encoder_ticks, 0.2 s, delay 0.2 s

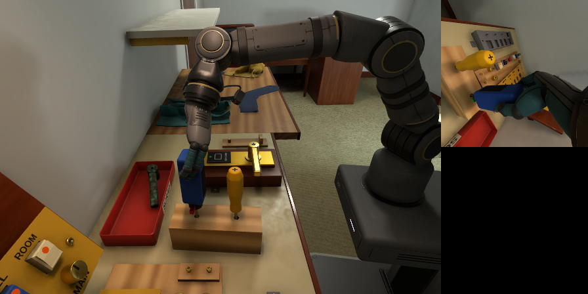R joints -28 29 -20 68 48 70 -112, 546 229 204, 40 5 -92, -24 97 -5, 34, tips 26 13 104, 17 62 105, 5 59 105. Torso joints 426. Base. Camera 413 595 487, 16 -83 -53, -99 -17 -3
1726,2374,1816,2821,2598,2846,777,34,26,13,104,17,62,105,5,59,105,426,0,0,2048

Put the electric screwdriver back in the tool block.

1725,2374,1815,2819,2596,2848,779,40,26,11,104,17,65,105,4,61,105,426,0,0,2048
